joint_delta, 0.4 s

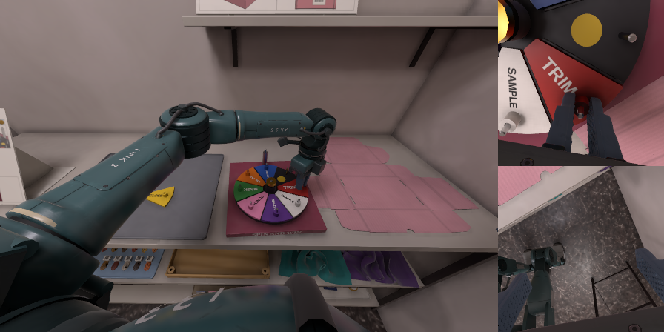R joints -6 108 18 114 -69 93 -152, 352 -398 1052, 0 0 -100, 0 -100 0, 110. L joints 91 2 -96 65 -87 85 -59, 516 -38 911, 0 0 -100, 85 -52 0, 15. Torso joints 362. Base. Head 16 40. Camera 111 23 1299, 74 21 -64, 27 -96 0

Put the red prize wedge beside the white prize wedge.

L500500500500500500500514 B500500500
